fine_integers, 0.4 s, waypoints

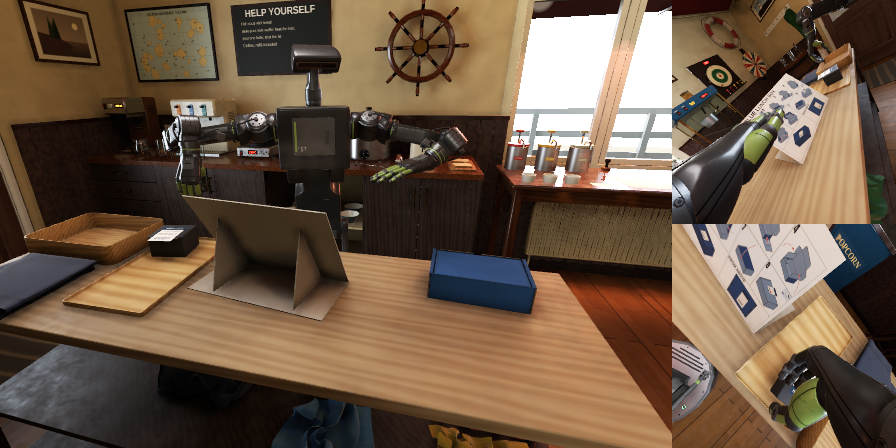R 337 -369 204, -47 1 -88, 88 -3 -47, 34, tips 15 22 124, 21 72 125, 4 71 125, -13 72 122, -27 74 109. L 465 268 229, 11 -32 -94, -33 88 -34, 30, tips 55 -104 74, 27 -144 97, 5 -154 102, -17 -145 97, -40 -123 85. Base. Camera 1459 70 518, -93 1 -36, 1 100 -1
33718,-36942,20396,-19807,-19153,4782,3435,1489,2218,12411,2080,7171,12504,390,7135,12488,-1258,7208,12170,-2727,7392,10893,46500,26763,22867,-5332,29970,-5282,3004,5510,-10353,7429,2657,-14354,9694,457,-15360,10194,-1743,-14494,9709,-3957,-12256,8515,0,0,0

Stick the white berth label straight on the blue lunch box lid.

33737,-36904,20404,-19815,-19163,4789,3449,1504,2204,12411,2078,7184,12505,438,7153,12488,-1260,7204,12173,-2718,7378,10892,46514,26811,22846,-5338,29971,-5308,3006,5566,-10342,7432,2648,-14351,9699,447,-15359,10195,-1742,-14423,9745,-3963,-12226,8545,37,-4603,233
